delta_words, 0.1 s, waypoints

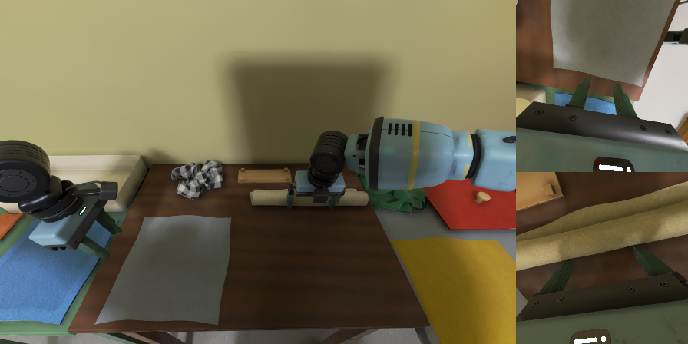R 150 482 364, 1 99 13, 100 0 0, 109. L -315 414 213, 14 99 0, -1 0 -100, 42. Base. Head 0 45. Camera 1337, 0 70 71, 100 0 0

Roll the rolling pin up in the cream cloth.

R right 1 up 11 away 72 tipaway 0 L right 1 B500500499 E501498
